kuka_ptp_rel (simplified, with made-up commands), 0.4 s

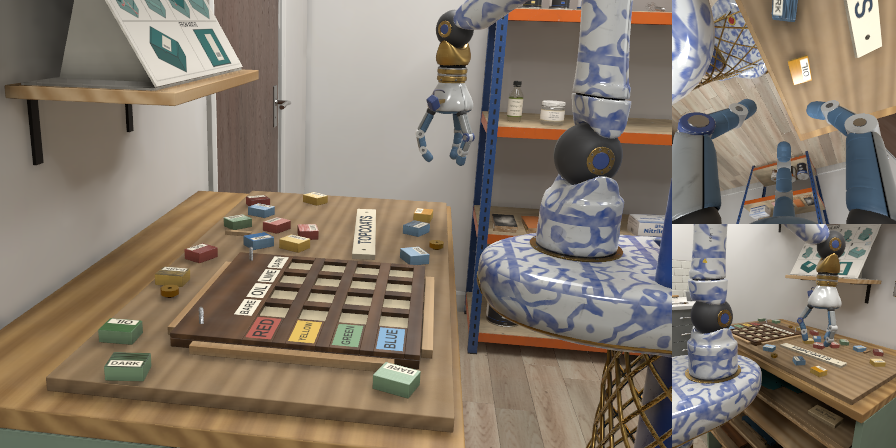R joints -13 -5 -51 124 -5 60 17, 294 -204 153, -1 0 -100, 60 -80 -1, 61, tips 0 -42 147, 32 18 147, -32 18 147. Torso joints 543. Base. Camera 334 1241 418, 12 -95 -28, -99 -14 3

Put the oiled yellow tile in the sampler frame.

PTP_REL {A1 0.03, A2 11.87, A3 1.79, A4 1.93, A5 11.36, A6 -9.33, A7 30.67}
GRIP(48.1)
SET_thumb({thumb_x 0.0, thumb_y 1.9, thumb_z -0.8})
SET_index({index_x -6.6, index_y -4.2, index_z -2.0})
SET_middle({middle_x 6.4, middle_y -4.2, middle_z -2.0})
